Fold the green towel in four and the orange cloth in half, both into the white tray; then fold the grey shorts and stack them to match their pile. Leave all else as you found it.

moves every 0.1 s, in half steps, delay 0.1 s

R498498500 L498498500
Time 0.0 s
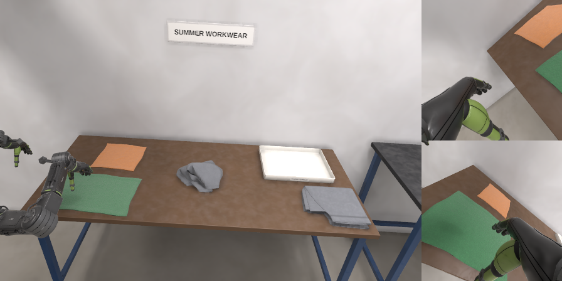C531 R356743538499600499510501599096t515488623i521606624m504606625r487607622l472604602e364708440 L264751592500600500490501401096t515512623i521394624m504394625r487393622l472396602e187722559

B500498500
B500493500
B499485500
B499477500
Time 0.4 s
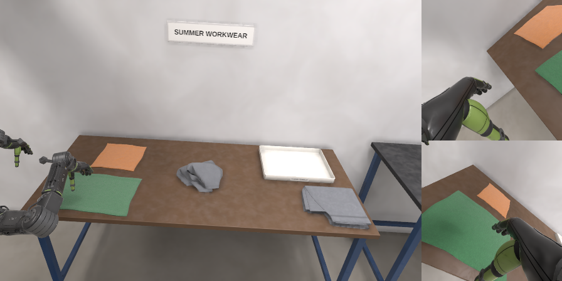C531 R359743538500600499510501599096t515488623i521606624m504606625r487607622l472604602e367708440 L266751592500600500490500401096t515512623i521394624m504394625r487393622l472396602e190722558

B499470501
B498464501
B498458501
B498453500
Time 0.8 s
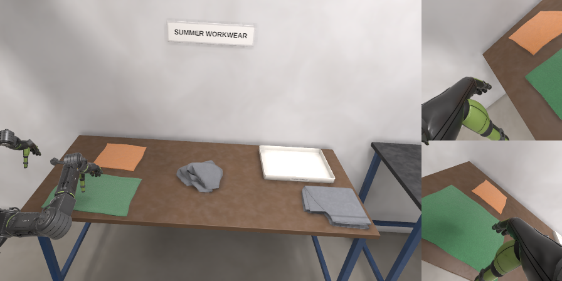C531 R374743536499600499510501599096t515488623i521606624m504606625r487607622l472604602e382708438 L281751590500600500490500401096t515512623i521394624m504394625r487393622l472396602e204722556

B498448500
B497444501
B497441501
B497439501
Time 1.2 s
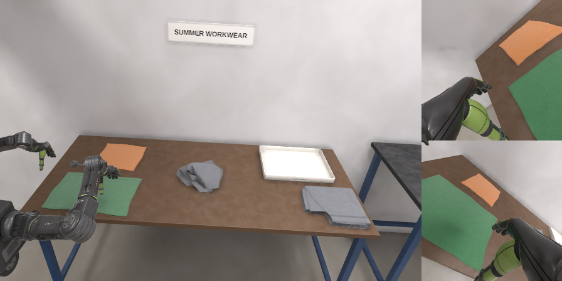C531 R397743533499600499510501600096t515488623i521606624m504606625r487607622l472604602e405708435 L304751586500600500490500400096t515512623i521394624m504394625r487393622l472396602e227722552

B497437501
B497437501
B497437501
B497438501
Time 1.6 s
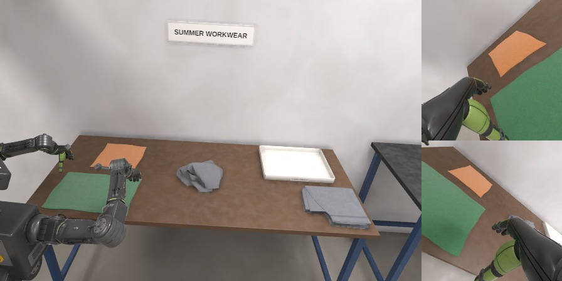C531 R424743529499600499510501600096t515488623i521606624m504606625r487607622l472604602e432708431 L331751582500600501490501400096t515512623i521394624m504394625r487393622l472396602e254722548

B498439501
B498442501
B498446501
B497451500
